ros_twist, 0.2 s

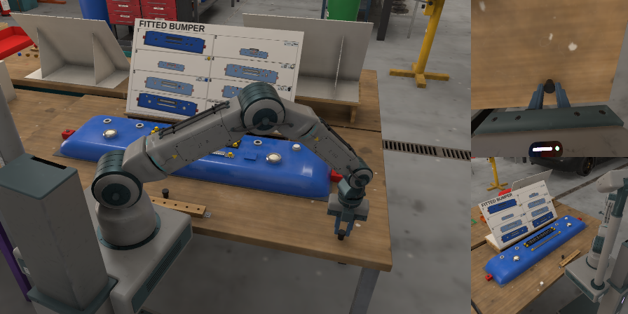R 396 -516 30, 0 1 -100, 16 -99 -1, 23. Base. Camera -504 -559 890, 75 33 -57, 41 -91 0

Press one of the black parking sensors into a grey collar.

twist: {linear: {x: 0.008, y: 0.010, z: 0.044}, angular: {x: 0.00, y: 0.00, z: 0.00}}
gripper: {position: 0.000}
cmd_vel: {linear: {x: 0.000, y: 0.000}, angular: {z: 0.00}}
